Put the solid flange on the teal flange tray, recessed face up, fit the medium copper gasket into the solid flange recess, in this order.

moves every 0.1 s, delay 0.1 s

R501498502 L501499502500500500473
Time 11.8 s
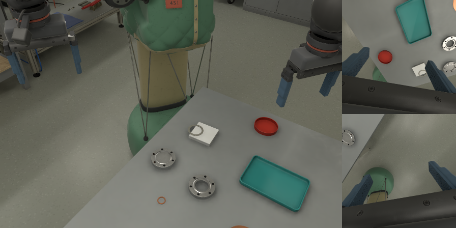C542 R435601392500600500406500467110e352539489 L578614389500600500406500467110e652576491

L495501501
R500498501 L485505501500501500500
L472510502500502500500
L462514502500503500500
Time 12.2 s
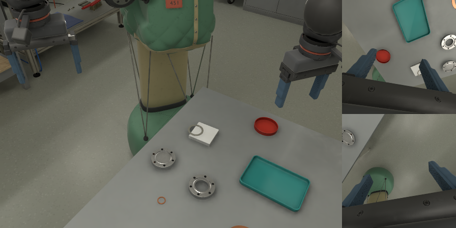C542 R434601392500600500406500467110e352539489 L574616389500600500405500468083e650577490

L455518502500503500500e475508479
L453519502499503500500e473508478
L452519503499503500500e471511477
L453519503500503501500e470513477
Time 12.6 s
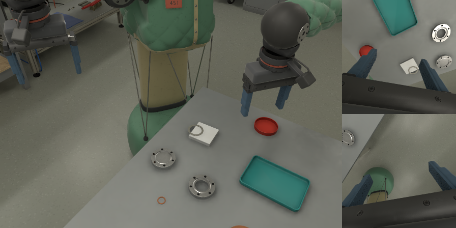C542 R434601392500600500406500467110e352539489 L554624389501600500404501473083e642579482

L454519502500504501500e469513478
R501498502 L452519502500504500500e466512478
L453519502500503500500e464513478
L453518502500503501500e465513480
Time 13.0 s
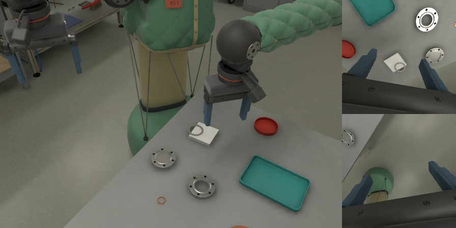C542 R435601392500600500406500467110e352538489 L533633390501600500403501478083e630582474

L453520502499503501500
L453521502499503500500
L454524502500504500500
L458526502500504500500e462517484
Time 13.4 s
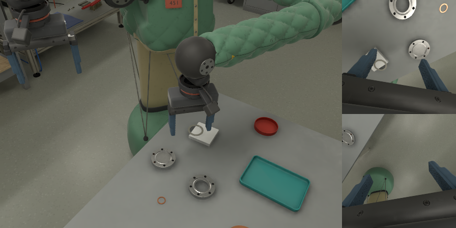C542 R434601392500600500406500467110e352538489 L510644390500600500401500483083e612589465

L463531502499503501500e466519486
L471535502499503501500e473524489
L482533502e479525491
L493527502500501500500e486520494
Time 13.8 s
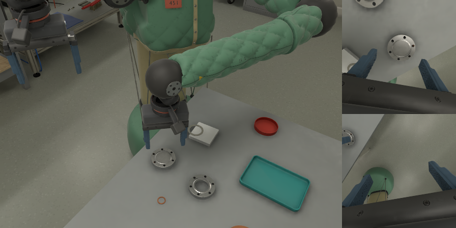C542 R434601392500600500406500467110e352538489 L497659390500600500401500487083e602596461

L499516501
L500505501
hold
hold
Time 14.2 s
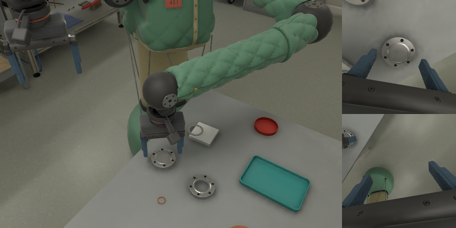C542 R435601392500600500406500467110e352538489 L496664390500600500401500487083e602598460

hold
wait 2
L502497502
L502496503
hold
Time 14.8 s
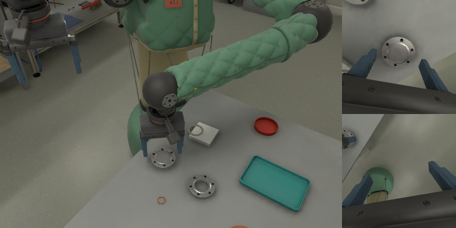C542 R435601392500600500406500467110e352538489 L496664390500600500401500487083e602598460

hold
L501499501
hold
L501506500
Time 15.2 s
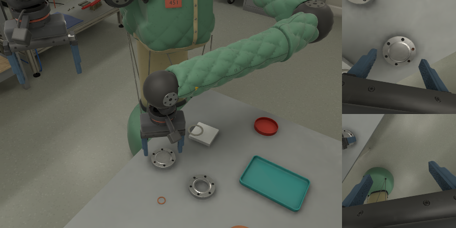C542 R435601392500600500406500467110e352538489 L497664391500600500401500487083e602598461

L501514499
L500515500
L500511500
L501506501
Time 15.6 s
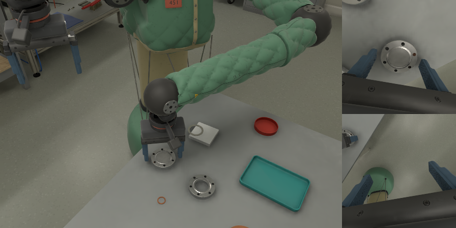C542 R435601392500600500406500467110e352538489 L496669390500600500401500487083e602601460

hold
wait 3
L500499501
hold
L499499501
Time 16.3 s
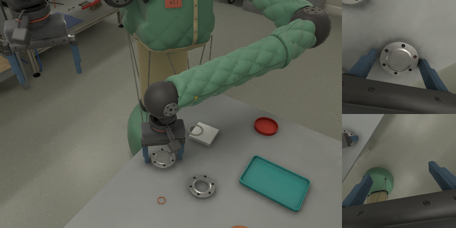C542 R435601392500600500406500467110e352538489 L497671390500600500401500487083e602603460

hold
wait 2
L501498501500500500473
hold
hold
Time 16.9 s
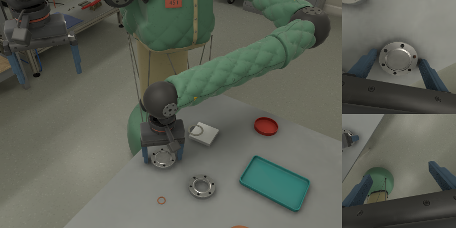C542 R435601392500600500406500467110e352538489 L496671390500600500401500487083e601603460

hold
hold
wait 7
L501491502
L502483501
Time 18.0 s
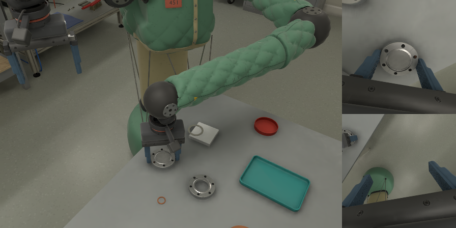C542 R435601392500600500406500467110e352538489 L496671390500600500401500487069e601603460

L511474499e502490501
L522471496e508487503
L536475492e517491506
L547485490e524500508
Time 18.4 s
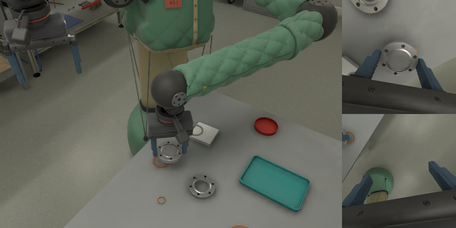C542 R435601392500600500406500467110e352538489 L503661388500600500401500487069e605597462

L551493488e527503510
L552497488e524504509
L552499488e522504509
L552498488e521505509
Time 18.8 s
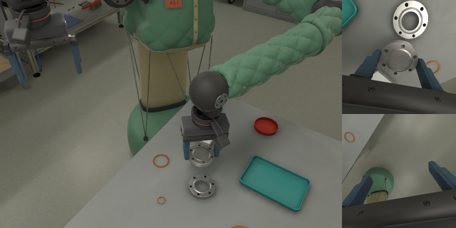C542 R435601392500600500406500467110e352538489 L525659383500600500401500488069e618596466

L551497489e520506509
L552498489e519507509
L553499488e517505509
L552499488e515506508
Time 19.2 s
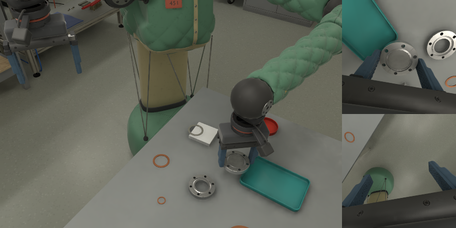C542 R435601392500600500406500467110e352539489 L550660377500600500401500487069e633597473

L549501489e512508506
L546504490e510509505
L532510493e504511502
L517512497e499512499
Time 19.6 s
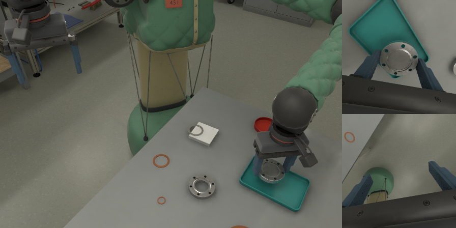C542 R435601392500600500406500467110e352538489 L568662372500600501401500487069e639599477

L506508500e495509496
hold
R500498502 L500497501
hold
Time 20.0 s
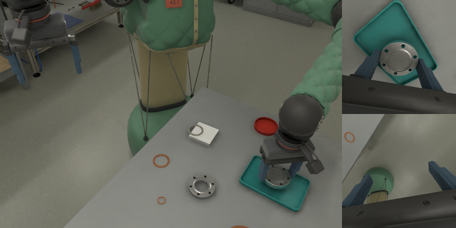C542 R435601392500600500406500467110e352538489 L571665372500600500401500487069e640601478

L501498501
L501505502
L501511502
L500510502
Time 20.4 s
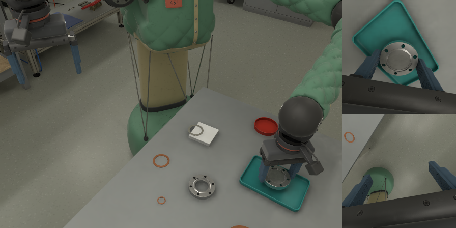C542 R434601392500600500406500467110e352538489 L571667372500600500401500487069e640601478

L500506501
hold
hold
hold
L501499501499500500510
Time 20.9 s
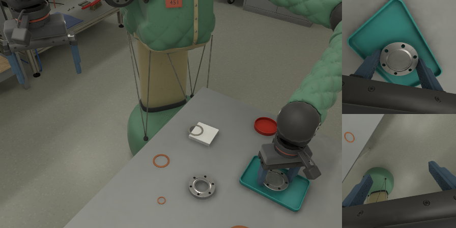C542 R434601392500600500406500467110e352538489 L571670372500600500401500487070e640603478

hold
L500499502500500500500
hold
L500497501
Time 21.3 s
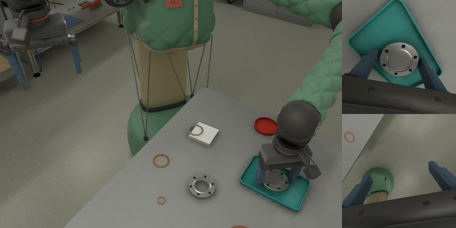C542 R434601392500600500406500467110e352538489 L571670372500600500401500487080e640604478

L500489501
L496479502
L483475506e488489493
L467478510e482491489
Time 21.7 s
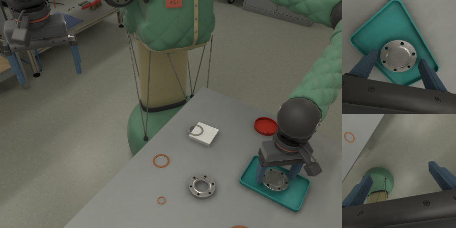C542 R435601392500600500406500467110e352538489 L570666372500600500401500487080e640602478

L457485511e477497486
L452493512e475499486
L451499513
L453498513
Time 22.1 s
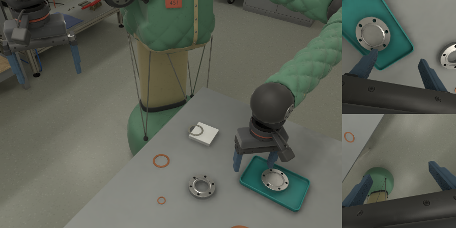C542 R434601392500600500406500467110e352539489 L552660376500600500401500488080e633597474

L450499514
L451499513e468502484
L451499513
L451499513
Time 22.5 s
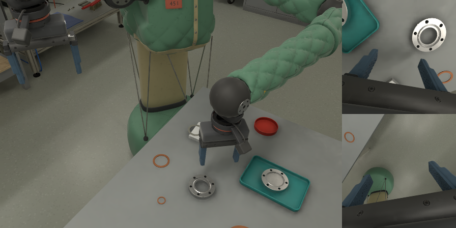C542 R435601392500600500406500467110e352539489 L531661381500600500401500487080e623597468

L451500513
L451500513e463504486
L454502513e463503487
L459504512e468507490
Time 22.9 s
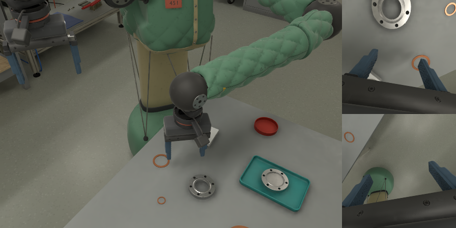C542 R434601392500600500406500467110e352538489 L509661386500600500401500487080e610597463

L470508509e474510492
L485511505
L494507503
hold
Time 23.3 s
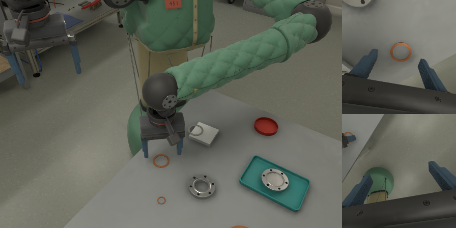C542 R434601392500600500406500467110e352538489 L495666390500600500401500487080e601599460

R501498502
hold
L500500501500500500478
L500505501
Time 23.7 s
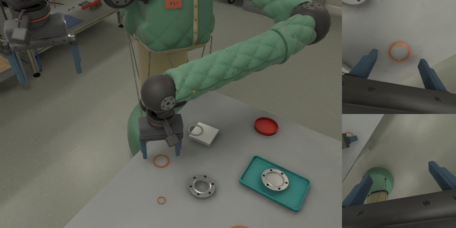C542 R434601392500600500406500467110e352538489 L495666390500600500401500488080e600599460

L500510501
L501511501
L501509501
R500498502 L501506501
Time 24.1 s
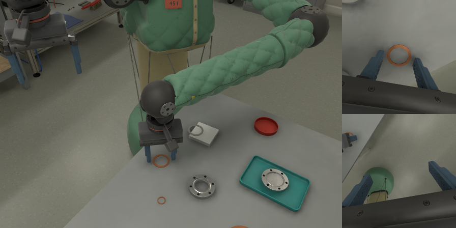C542 R435601392500600500406500467110e352538489 L495670390500600500401500487058e600602460

L500503501
hold
hold
L501499501500500500487
hold
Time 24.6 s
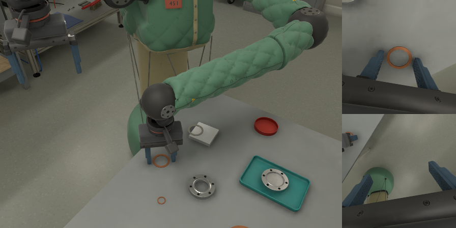C542 R434601392500600500406500467110e352538489 L495672390500600500401500487058e600603460

hold
hold
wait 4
L500492501
L502483501
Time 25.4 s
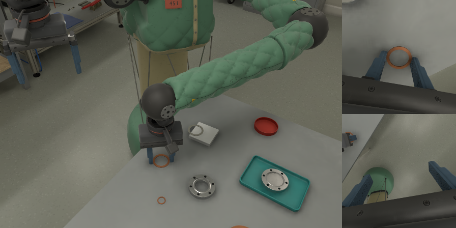C542 R434601392500600500406500467110e352538489 L495672390500600500401500487047e600603460

L511473499e502489501
L524470496e511486504
L538475492e519493506
L547488491e526501509
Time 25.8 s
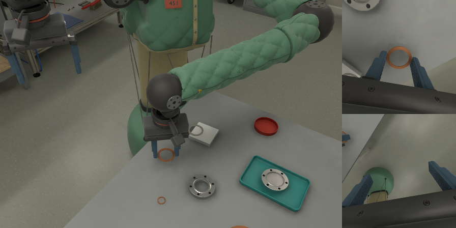C542 R434601392500600500406500467110e352538489 L502661388500600500401500487047e607597462

L551494489e526503509
L552498489e526504510
L551499489e523506509
L552499489e524505511
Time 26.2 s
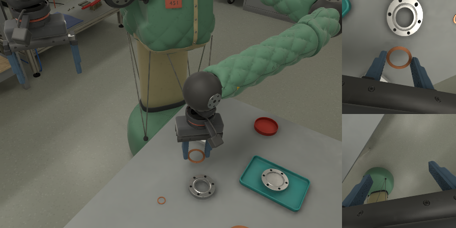C542 R435601392500600500406500467110e352538489 L522660384500600500401500487047e618597466

L552499489e521504510
L552499489e519506509
L552499489e517506509
L553499488e517504510
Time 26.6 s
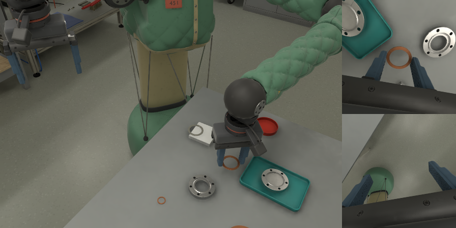C542 R435601392500600500406500467110e352538489 L544660378500600500401500488047e630597472

L551502489
L546503490
L534509494
L520511497
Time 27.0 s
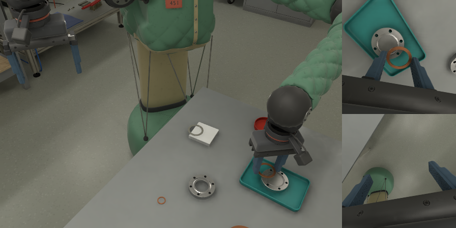C542 R435601392500600500406500467110e352539489 L568662373500600500401500487047e640600478

L508507499
hold
hold
L500498502
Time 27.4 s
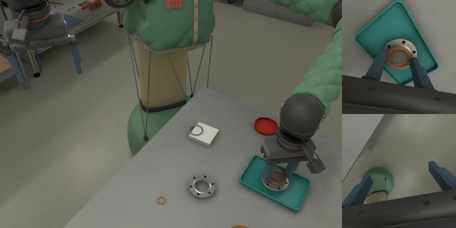C542 R435601392500600500406500467110e352539489 L571665372500600500401500487047e640601478

L501499502
L501503501
L500506501
L500505501
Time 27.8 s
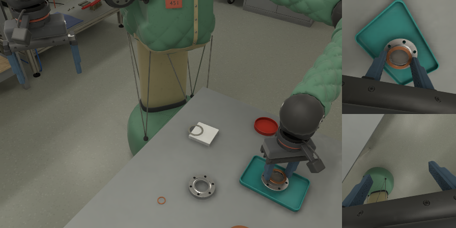C542 R435601392500600500406500467110e352539489 L571666372500600500401500487047e640602478

L500502501
hold
hold
hold
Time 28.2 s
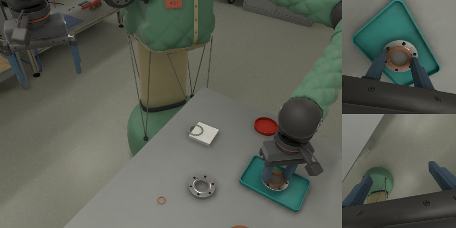C542 R434601392500600500406500467110e352539489 L571667372500600500401500487047e640602478

L501499502500500500505
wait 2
L500498501
L499498501
L498499501
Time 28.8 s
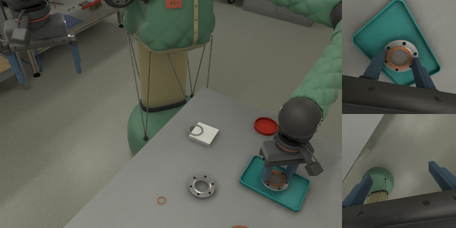C542 R434601392500600500406500467110e352539489 L571668372500600500401500487052e640602478

L498499501
L498499501
L499498501
L499498501
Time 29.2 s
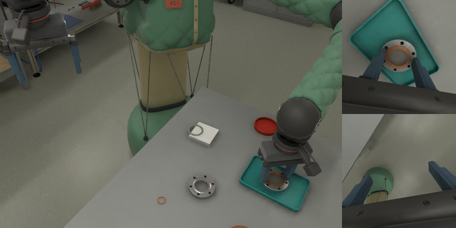C542 R434601392500600500406500467110e352539489 L570668372500600500401500487052e640603478

L499493501e493497496
L500483502
L500471505
L498463509
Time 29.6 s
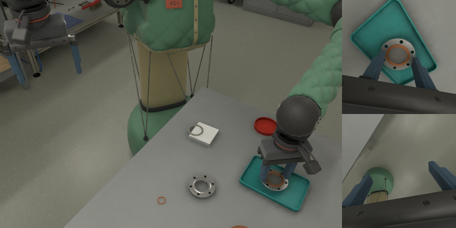C542 R435601392500600500406500467110e352539489 L570665372500600500401500487052e640600478

L497463511
L498470510e498489500
L499482507e497494499
L500492504e496499498
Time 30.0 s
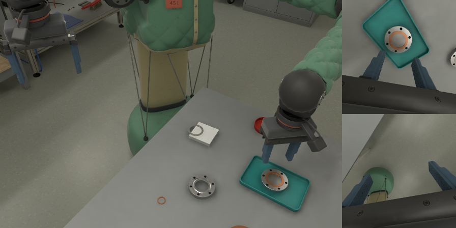C542 R434601393500600500406500467110e352539489 L568651375500600500401500487052e642593479

hold
hold
hold
hold
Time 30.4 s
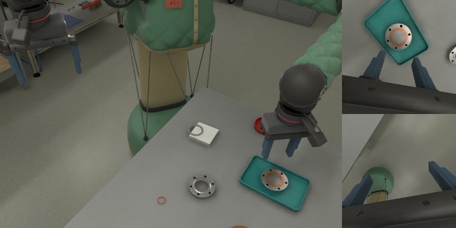C542 R435601392500600500406500467110e352539489 L568649376500600500401500487052e642592480

hold
hold
hold
hold
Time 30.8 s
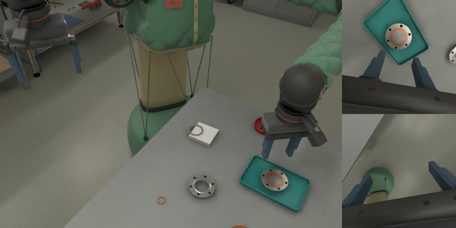C542 R434601392500600500406500467110e352539489 L568649376500600500401500487052e642592480

hold
hold
hold
hold
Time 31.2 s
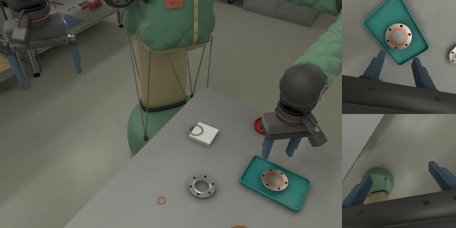C542 R435601392500600500406500467110e352539489 L568649376500600500401500487052e642592480

done
